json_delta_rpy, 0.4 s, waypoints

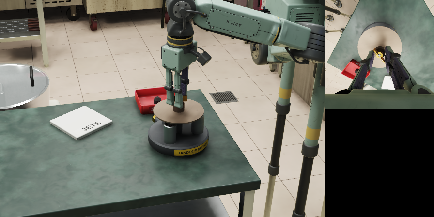R 581 339 138, 0 0 -100, 68 73 0, 28. Base. Camera 784 1562 803, -11 -86 -49, -99 13 0

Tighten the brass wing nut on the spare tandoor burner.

{"arm": {"position": {"x": -0.1, "y": -0.4, "z": -0.1}, "rotation": {"roll": -0.3, "pitch": -0.1, "yaw": -0.5}, "grip": 0.00}, "base": {"forward": -0.1, "left": -0.1, "turn_left": 0.0}}
